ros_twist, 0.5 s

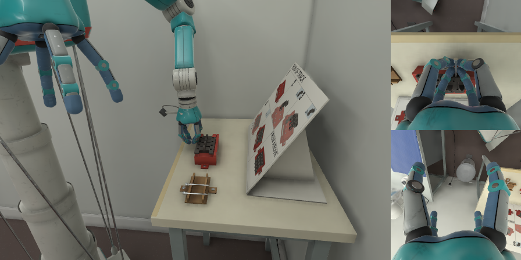R 399 44 341, 19 -12 -97, 2 99 -12, 126, tips 0 -73 123, 72 0 123, 0 72 123, -72 0 123. L 145 446 38, 2 3 -100, -100 7 -2, 9, tips 0 11 122, 11 0 122, 0 -11 121, -11 0 122. Base. Camera 724 -9 426, -70 57 -43, 65 76 -5

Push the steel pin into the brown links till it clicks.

right_twist: {linear: {x: 0.000, y: 0.000, z: 0.000}, angular: {x: 0.00, y: 0.00, z: 0.00}}
right_gripper: {position: 0.126}
right_thumb: {thumb_x: 0.000, thumb_y: 0.000, thumb_z: 0.000}
right_index: {index_x: 0.000, index_y: 0.000, index_z: 0.000}
right_middle: {middle_x: 0.000, middle_y: 0.000, middle_z: 0.000}
right_ring: {ring_x: 0.000, ring_y: 0.000, ring_z: 0.000}
left_twist: {linear: {x: -0.015, y: -0.016, z: 0.009}, angular: {x: 0.11, y: -0.42, z: 0.54}}
left_gripper: {position: 0.037}
left_thumb: {thumb_x: 0.000, thumb_y: 0.023, thumb_z: 0.002}
left_index: {index_x: 0.021, index_y: 0.000, index_z: 0.002}
left_middle: {middle_x: 0.000, middle_y: -0.022, middle_z: 0.002}
left_ring: {ring_x: -0.025, ring_y: 0.000, ring_z: 0.002}
cmd_vel: {linear: {x: 0.000, y: 0.000}, angular: {z: 0.000}}
